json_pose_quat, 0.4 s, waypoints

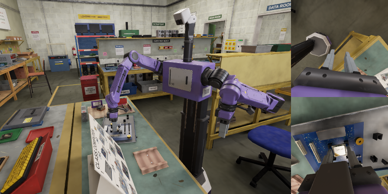R 563 -195 33, 0 -1 -100, -57 -82 0, 46. L 329 420 175, 0 0 -100, 99 17 0, 33. Base. Camera 1037 675 599, -62 -71 -34, -75 66 -2
{"right": {"position": [0.563, -0.195, 0.033], "rotation": [0.002, 0.955, -0.297, 0.001], "gripper": 0.046}, "left": {"position": [0.329, 0.420, 0.175], "rotation": [0.001, 0.644, 0.765, -0.001], "gripper": 0.033}, "base": [0.000, 0.000, 0.000]}

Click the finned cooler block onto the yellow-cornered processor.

{"right": {"position": [0.551, -0.244, 0.068], "rotation": [0.001, 0.970, -0.244, 0.001]}}
